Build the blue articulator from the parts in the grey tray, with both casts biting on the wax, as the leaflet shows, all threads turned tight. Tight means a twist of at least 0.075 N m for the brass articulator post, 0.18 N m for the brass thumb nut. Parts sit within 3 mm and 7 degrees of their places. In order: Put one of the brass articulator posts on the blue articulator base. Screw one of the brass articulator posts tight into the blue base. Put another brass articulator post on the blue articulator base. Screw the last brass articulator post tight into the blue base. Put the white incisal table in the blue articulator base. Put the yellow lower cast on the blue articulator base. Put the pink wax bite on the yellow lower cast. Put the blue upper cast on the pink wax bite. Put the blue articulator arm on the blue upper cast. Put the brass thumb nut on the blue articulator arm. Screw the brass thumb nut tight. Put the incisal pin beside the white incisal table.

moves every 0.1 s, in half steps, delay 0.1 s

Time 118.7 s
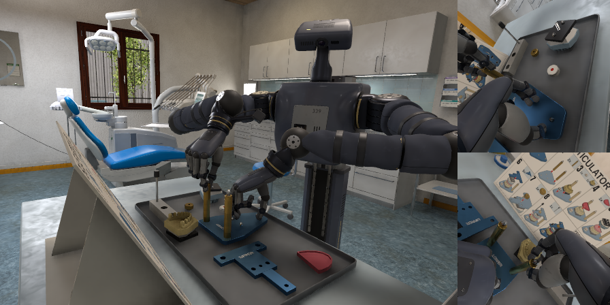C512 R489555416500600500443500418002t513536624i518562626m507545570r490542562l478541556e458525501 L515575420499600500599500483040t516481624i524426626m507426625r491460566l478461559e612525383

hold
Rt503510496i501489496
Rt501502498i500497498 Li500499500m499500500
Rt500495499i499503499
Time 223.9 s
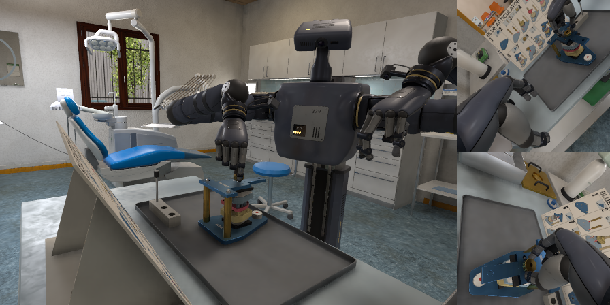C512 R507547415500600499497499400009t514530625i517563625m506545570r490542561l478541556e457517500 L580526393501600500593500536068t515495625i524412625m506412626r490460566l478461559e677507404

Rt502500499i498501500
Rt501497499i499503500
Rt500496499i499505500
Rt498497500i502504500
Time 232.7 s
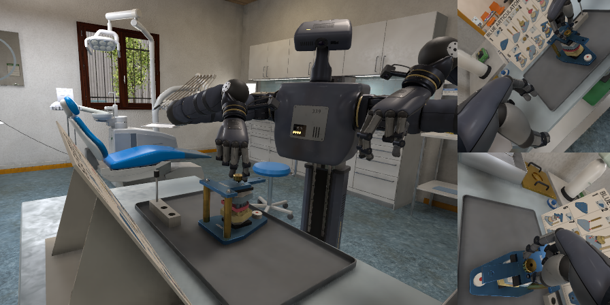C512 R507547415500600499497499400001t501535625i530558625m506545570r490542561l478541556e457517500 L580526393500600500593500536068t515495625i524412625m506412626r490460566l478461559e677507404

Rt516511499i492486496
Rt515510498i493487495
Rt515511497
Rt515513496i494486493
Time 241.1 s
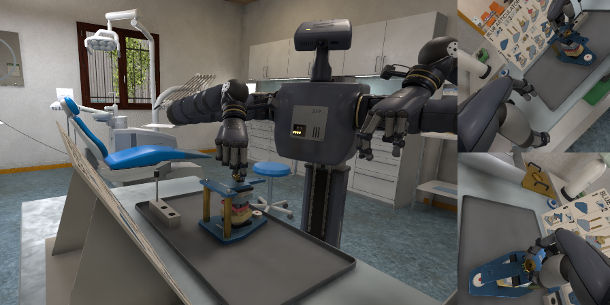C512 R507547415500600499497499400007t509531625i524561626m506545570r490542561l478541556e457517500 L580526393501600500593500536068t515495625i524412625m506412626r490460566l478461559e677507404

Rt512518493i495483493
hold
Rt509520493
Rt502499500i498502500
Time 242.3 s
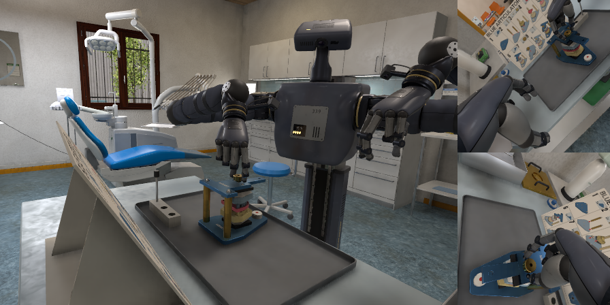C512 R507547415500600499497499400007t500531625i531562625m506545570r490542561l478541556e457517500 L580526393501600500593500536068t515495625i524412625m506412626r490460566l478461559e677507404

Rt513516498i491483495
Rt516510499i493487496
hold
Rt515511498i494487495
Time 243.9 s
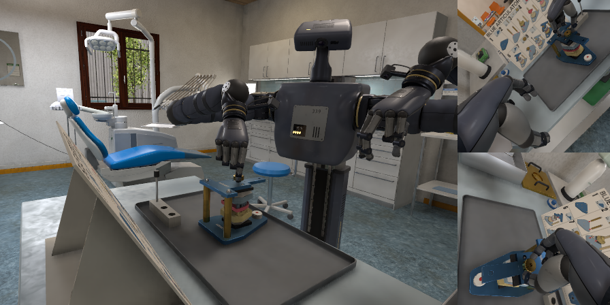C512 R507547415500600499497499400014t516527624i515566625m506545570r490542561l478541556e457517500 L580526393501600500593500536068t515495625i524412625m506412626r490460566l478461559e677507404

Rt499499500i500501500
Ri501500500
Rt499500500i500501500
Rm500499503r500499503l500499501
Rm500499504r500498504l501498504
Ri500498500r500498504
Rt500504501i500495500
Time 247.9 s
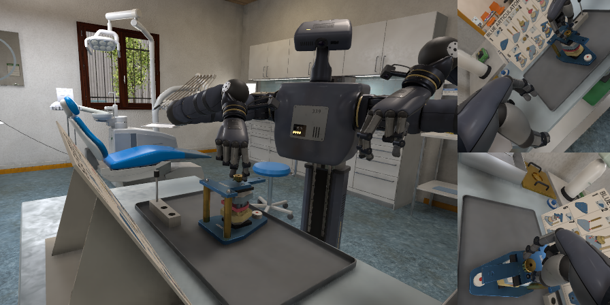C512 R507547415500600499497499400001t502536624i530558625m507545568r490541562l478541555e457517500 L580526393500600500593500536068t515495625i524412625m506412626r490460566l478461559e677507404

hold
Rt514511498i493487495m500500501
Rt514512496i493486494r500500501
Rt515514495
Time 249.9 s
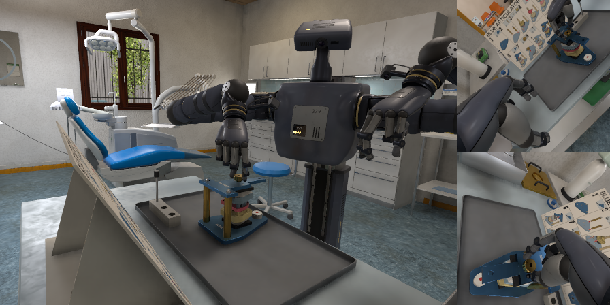C512 R507547415500600499497499400001t502535624i529558625m507545569r490541563l478541556e457517500 L580526393500600500593500536068t515495625i524412625m506412626r490460566l478461559e677507404

Rt515511498
Rt515512497i493486494
Rt514514495i493486493
Rt513515494i493485493
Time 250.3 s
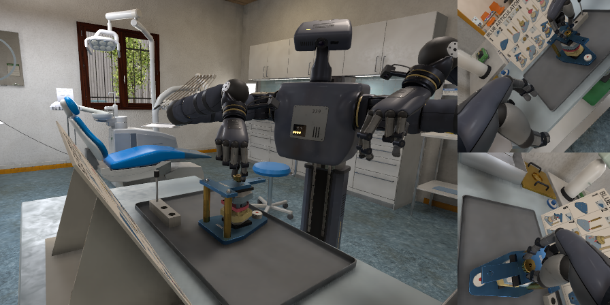C512 R507547415500600499497499400005t506533625i527560626m507545569r490541563l478541556e457517500 L580526393501600500593500536068t515495625i524412625m506412626r490460566l478461559e677507404

Rt513517494i494484493
Rt511518493
Rt509520493i498482494
Rt507520493i500482494
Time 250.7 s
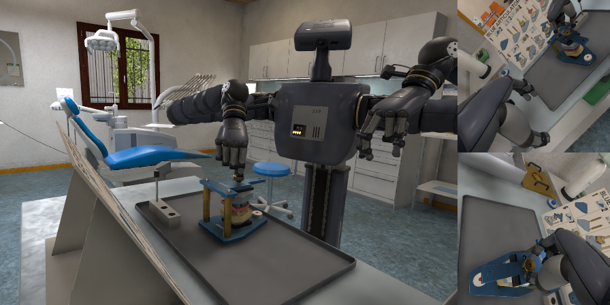C512 R507547415500600499497499400009t515529625i518563625m507545569r490541563l478541556e457517500 L580526393501600500593500536068t515495625i524412625m506412626r490460566l478461559e677507404

Rt501498500i498502500
Rt499495500i499505500
Rt498495500i500505500
Rt493498500i506503500
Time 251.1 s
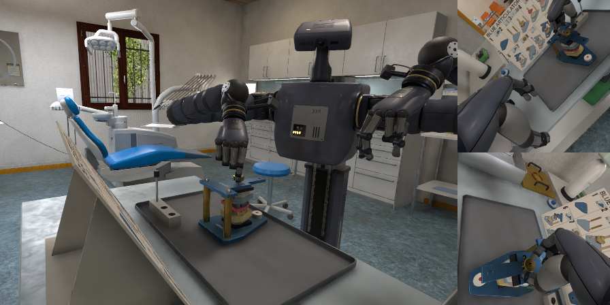C512 R507547415500600499497499400014t517527625i515566626m507545569r490541563l478541556e457517500 L580526393501600500593500536068t515495625i524412625m506412626r490460566l478461559e677507404

Rt487502500i512498500
Rt484506500i514494500
Rt489508499i511492499
Rt498511499i502490498
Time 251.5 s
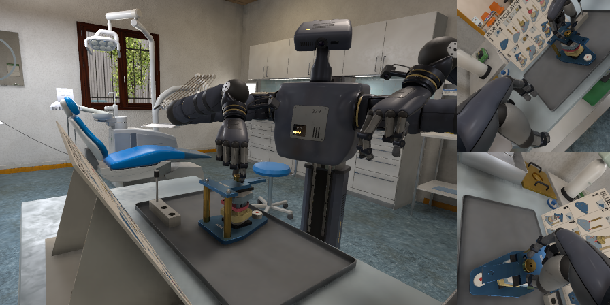C512 R507547415500600499497499400011t502528625i528564626m507545569r490541563l478541556e457517500 L580526393501600500593500536068t515495625i524412625m506412626r490460566l478461559e677507404

Rt509515498i495486496
Rt513517497i491483494
Rt515510499i493487496
Rt514510498
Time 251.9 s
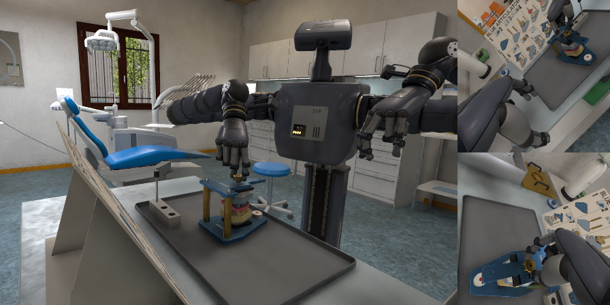C512 R507547415500600499497499400000t503536624i528558625m507545569r490541563l478541556e457517500 L580526393500600500593500536068t515495625i524412625m506412626r490460566l478461559e677507404

Rt514511497i493487494
Rt514513496
Rt514514495i493486493
Rt514516494i494485493
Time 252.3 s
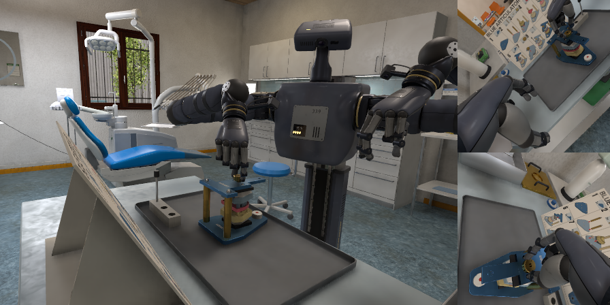C512 R507547415500600499497499400005t506532625i525560625m507545569r490541563l478541556e457517500 L580526393500600500593500536068t515495625i524412625m506412626r490460566l478461559e677507404

Rt514517494
Ri497483494
Rt510520493
Rt504500499i497501500
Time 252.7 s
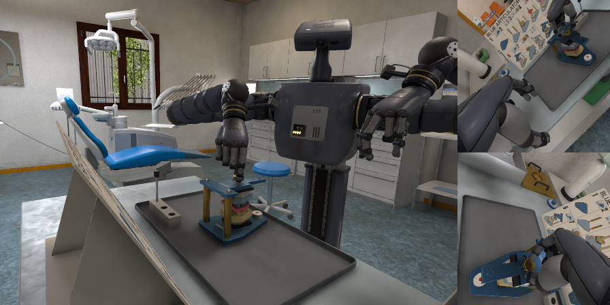C512 R507547415500600499497499400010t514529625i517563625m507545569r490541563l478541556e457517500 L580526393501600500593500536068t515495625i524412625m506412626r490460566l478461559e677507404

Rt502497499i498504500
Rt501496500i498505500
Rt497497500i503503500
Rt489500500i509500500
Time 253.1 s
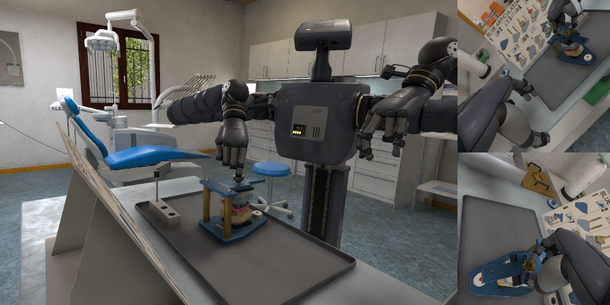C512 R507547415500600499497499400015t517526624i515567626m507545569r490541563l478541556e457517500 L580526393500600500593500536068t515495625i524412625m506412626r490460566l478461559e677507404

Rt484505500i514495500
Rt485508500i513493500
Rt494509500i506491499
Rt505513499i497488497
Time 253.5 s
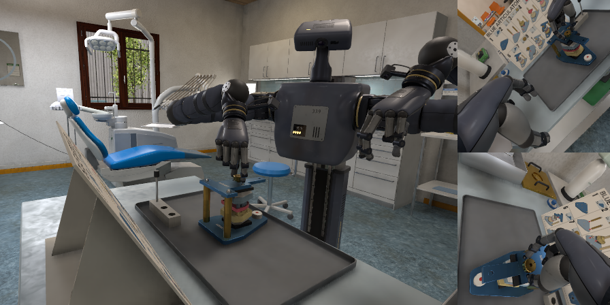C512 R507547415500600499497499400010t502529625i529564626m507545569r490541563l478541556e457517500 L580526393500600500593500536068t515495625i524412625m506412626r490460566l478461559e677507404

Rt513516497i492484494
Rt516511498i492486495
Ri493487495
hold
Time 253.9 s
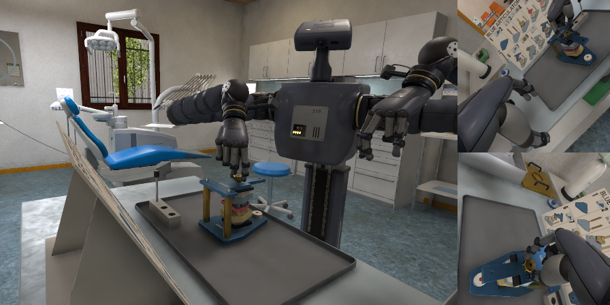C512 R507547415500600499497499400002t503535624i528559625m507545569r490541563l478541556e457517500 L580526393501600500593500536068t515495625i524412625m506412626r490460566l478461559e677507404

Rt514513496i494486494
Rt514514495i494485493
Rt514516494i493485493
Rt514517494
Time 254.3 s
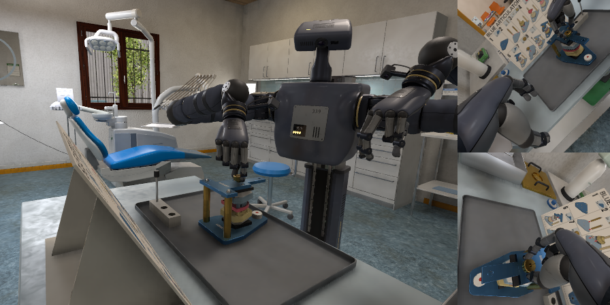C512 R507547415500600499497499400006t507531624i524561625m507545569r490541563l478541556e457517500 L580526393501600500593500536068t515495625i524412625m506412626r490460566l478461559e677507404

Ri495483494
Rt511520493
Rt504500499i497500500
Rt502497500i500502500
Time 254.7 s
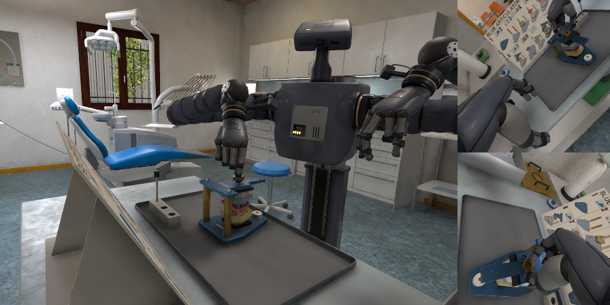C512 R507547415500600499497499400009t516530625i515564626m507545569r490541563l478541556e457517500 L580526393501600500593500536068t515495625i524412625m506412626r490460566l478461559e677507404

Rt501495500i499504500
Rt499497500i501503500
Rt493499500i507501500
Rt486503500i513497500
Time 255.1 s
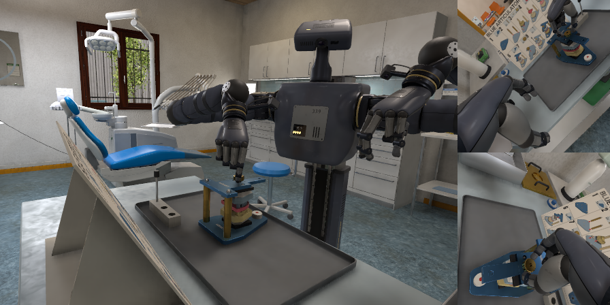C512 R507547415500600499497499400016t516525624i515568626m507545569r490541563l478541556e457517500 L580526393500600500593500536068t515495625i524412625m506412626r490460566l478461559e677507404

Rt485507499i515494499
Rt490509499i509492499
Rt501511499i501490498
Rt509515499i493485496
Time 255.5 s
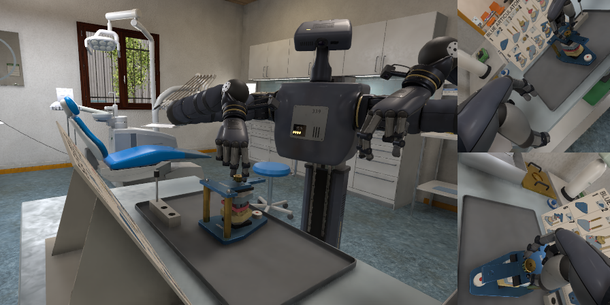C512 R507547415500600499497499400008t501531624i531562625m507545569r490541563l478541556e457517500 L580526393501600500593500536068t515495625i524412625m506412626r490460566l478461559e677507404

Rt513516497i491483494
Rt515510499i493487496
Rt515510498i493487495
Rt515511497
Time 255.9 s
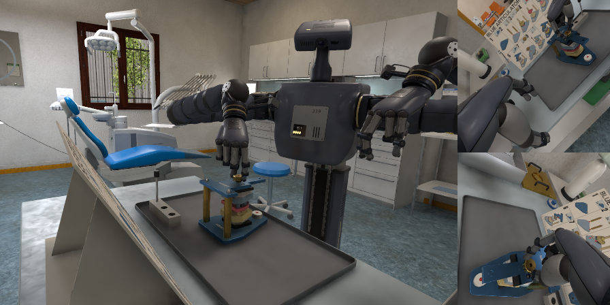C512 R507547415500600499497499400002t504535625i528559626m507545569r490541563l478541556e457517500 L580526393500600500593500536068t515495625i524412625m506412626r490460566l478461559e677507404

Ri493485493
Rt513515495i494485493
Rt513517494i494484493
Rt512518493
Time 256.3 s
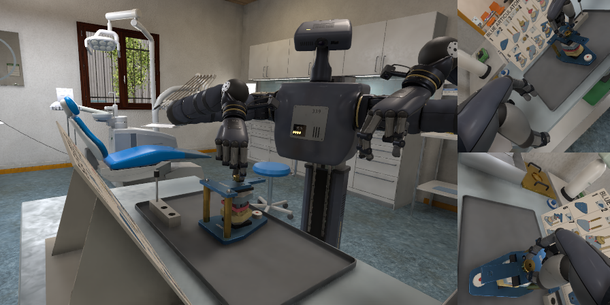C512 R507547415500600499497499400007t510531625i522562626m507545569r490541563l478541556e457517500 L580526393501600500593500536068t515495625i524412625m506412626r490460566l478461559e677507404

Ri497482493
Rt508520493
Rt502499500i498502500
Rt500496499i499505500
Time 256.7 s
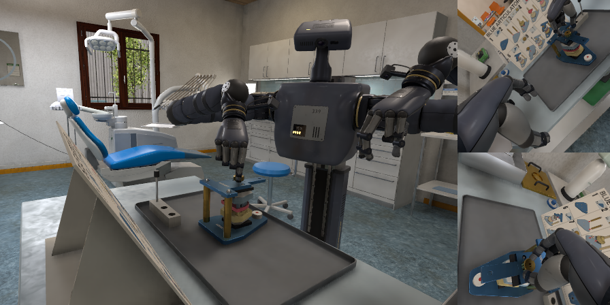C512 R507547415500600499497499400009t517529625i515563625m507545569r490541563l478541556e457517500 L580526393501600500593500536068t515495625i524412625m506412626r490460566l478461559e677507404

Rt499495499
Rt495497500i504503500
Rt488501500i510499500
Rt484506500i514495500
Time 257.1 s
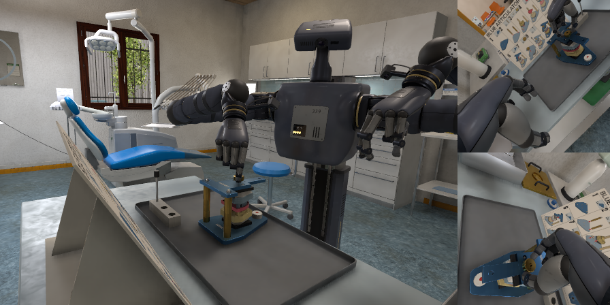C512 R507547415500600499497499400016t514525624i517568625m507545569r490541563l478541556e457517500 L580526393500600500593500536068t515495625i524412625m506412626r490460566l478461559e677507404

Rt487508500i513493500
Rt496510500i505491499
Rt507514499i496487497
Rt513517497i491483494
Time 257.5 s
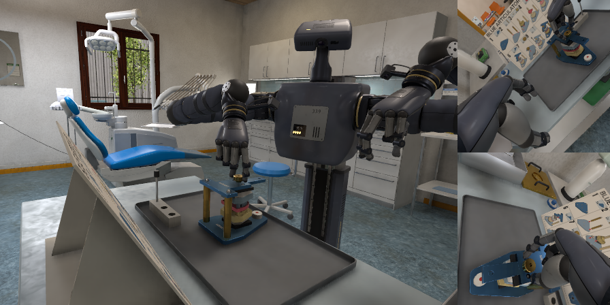C512 R507547415500600499497499400003t501534624i531559625m507545569r490541563l478541556e457517500 L580526393500600500593500536068t515495625i524412625m506412626r490460566l478461559e677507404

Rt515510498i492487495
hold
Rt514511498
Rt514513496i494486494
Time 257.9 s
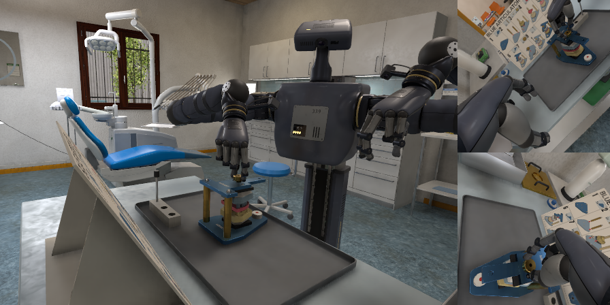C512 R507547415500600499497499400003t504534625i527559625m507545569r490541563l478541556e457517500 L580526393500600500593500536068t515495625i524412625m506412626r490460566l478461559e677507404

Rt514514495i493486494
Rt515515494
Rt514517494i495484493
Rt512519493i497483493
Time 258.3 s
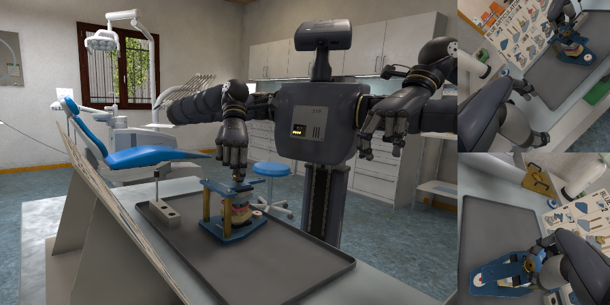C512 R507547415500600499497499400008t509530625i521562626m507545569r490541563l478541556e457517500 L580526393500600500593500536068t515495625i524412625m506412626r490460566l478461559e677507404

R501500502t510520493
Rt504500500i497501500
Rt502497500i498503500
Rt502496500i499505500
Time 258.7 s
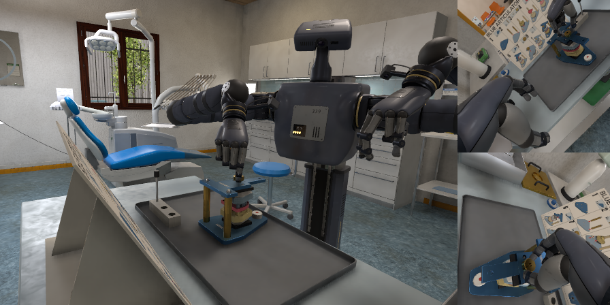C512 R507547415500600499497499400011t516529625i516564626m507545569r490541563l478541556e457517500 L580526393501600500593500536068t515495625i524412625m506412626r490460566l478461559e677507404

Rt498497499i502503499
Rt491500499i508501499
Rt485504500i513496500
Rt485507500i514493500
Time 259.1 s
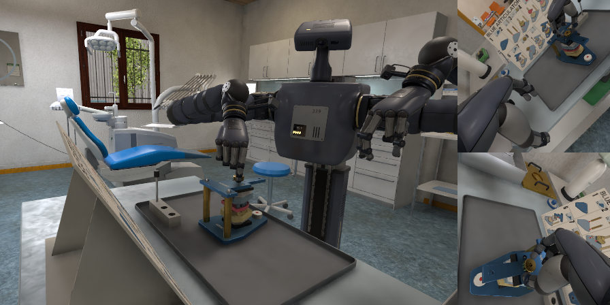C512 R507547415500600499497499400016t511526624i520567625m507545569r490541563l478541556e457517500 L580526393500600500593500536068t515495625i524412625m506412626r490460566l478461559e677507404

Rt492509500i508492500
Rt503512499i499489498
Rt511516498i492484496
Rt513516497i491483494
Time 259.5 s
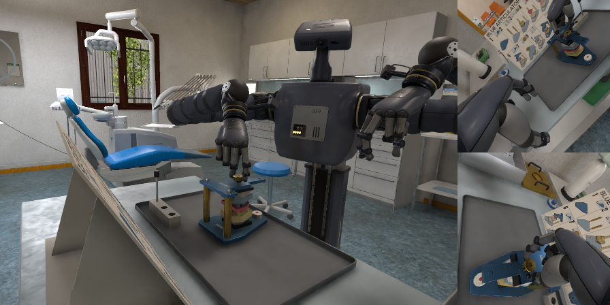C512 R507547415500600499497499400002t502535624i530559625m507545569r490541563l478541556e457517500 L580526393500600500593500536068t515495625i524412625m506412626r490460566l478461559e677507404

Rt515511498i493486495
hold
Rt515512497i493486494
Rt515514495i493486493
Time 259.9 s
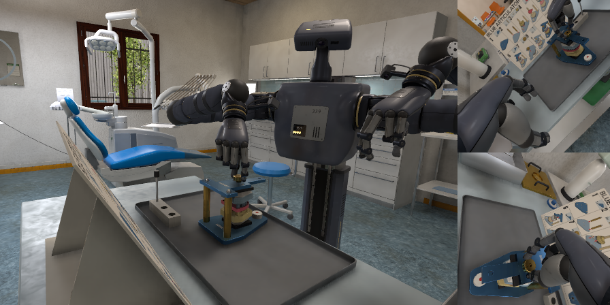C512 R507547415500600499497499400003t504534625i528559626m507545569r490541563l478541556e457517500 L580526393501600500593500536068t515495625i524412625m506412626r490460566l478461559e677507404

Ri493485493
Rt514517494i494484493
Rt513518493
Rt512519493
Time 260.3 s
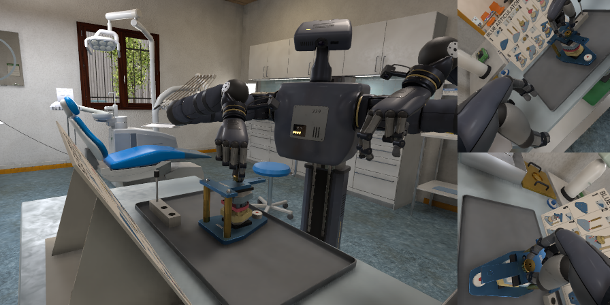C512 R507547415500600499497499400008t509530625i521563626m507545569r490541563l478541556e457517500 L580526393501600500593500536068t515495625i524412625m506412626r490460566l478461559e677507404

hold
Rt503498500i498502500
Rt501496500i498505500
Rt498495500i499504500
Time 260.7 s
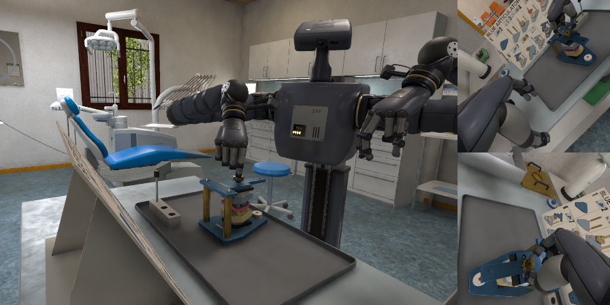C512 R507547415500600499497499400010t517529624i516564625m507545569r490541563l478541556e457517501 L580526393501600500593500536068t515495625i524412625m506412626r490460566l478461559e677507404

Rt493498500i505502500
Rt487502500i512498500
Rt485506500i515494500
Rt489508499i511492499
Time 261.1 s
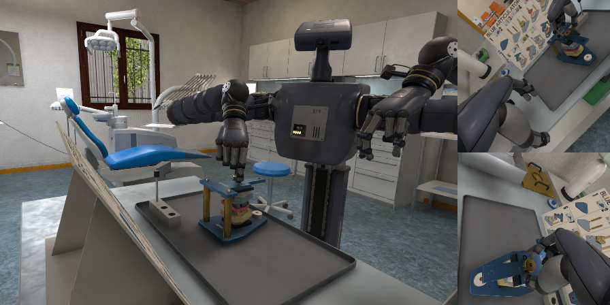C512 R507547415500600499497499400016t510526625i521567626m507545569r490541563l478541556e457517500 L580526393500600500593500536068t515495625i524412625m506412626r490460566l478461559e677507404

Rt498510499i502490498
Rt508514498i494486496
Rt513517498i491483495
Rt515510499i493487496
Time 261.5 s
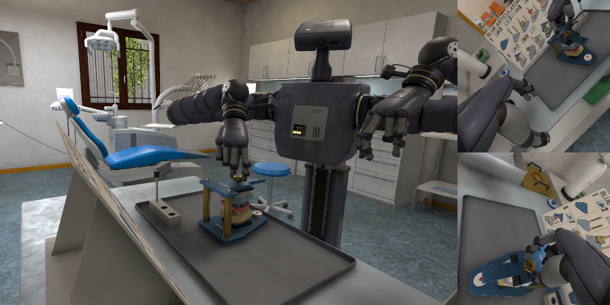C512 R507547415500600499497499400000t502536624i529558625m507545569r490541563l478541556e457517500 L580526393500600500593500536068t515495625i524412625m506412626r490460566l478461559e677507404

hold
Rt515511497i494487494
Rt514513496i493486494
Rt514514495i493486493
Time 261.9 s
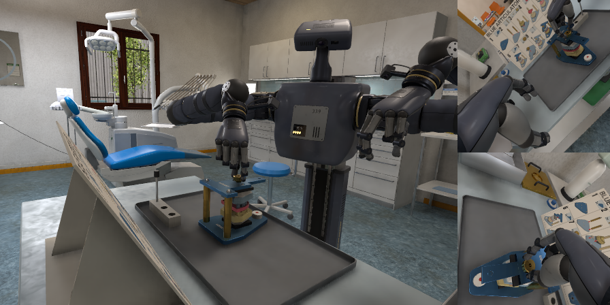C512 R507547415500600499497499400004t506533625i527559626m507545569r490541563l478541556e457517500 L580526393501600500593500536068t515495625i524412625m506412626r490460566l478461559e677507404

Rt513516494i493485493
Rt513517493
Rt511519493i497483493
Ri499482494
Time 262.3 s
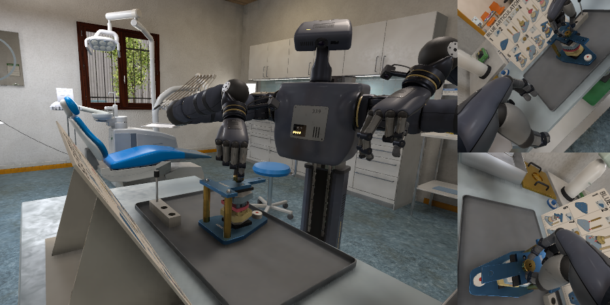C512 R507547415500600499497499400009t514530625i518563625m507545569r490541563l478541556e457517500 L580526393501600500593500536068t515495625i524412625m506412626r490460566l478461559e677507404

Rt502499500i497501500
Rt501496500i498504500
Rt500495500i499505500
Rt496497500i503503500
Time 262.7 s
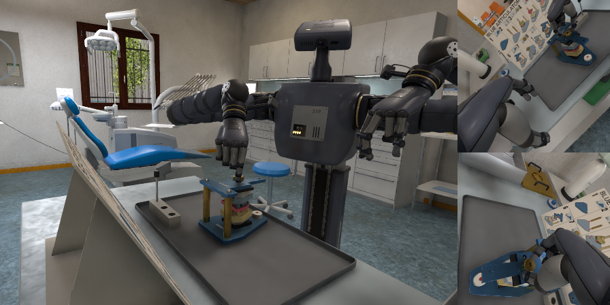C512 R507547415500600499497499400012t517528625i515565626m507545569r490541563l478541556e457517500 L580526393500600500593500536068t515495625i524412625m506412626r490460566l478461559e677507404

Rt490500500i510500500
Rt485505500i515495500
Rt486508499i514493499
Rt494509499i506492499
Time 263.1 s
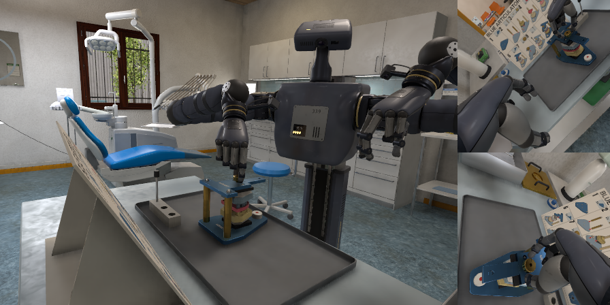C512 R507547415500600499497499400014t507526625i524566626m507545569r490541563l478541556e457517500 L580526393500600500593500536068t515495625i524412625m506412626r490460566l478461559e677507404

Rt505513499i497488497
Rt512516498i491483495
Rt515511499
hold
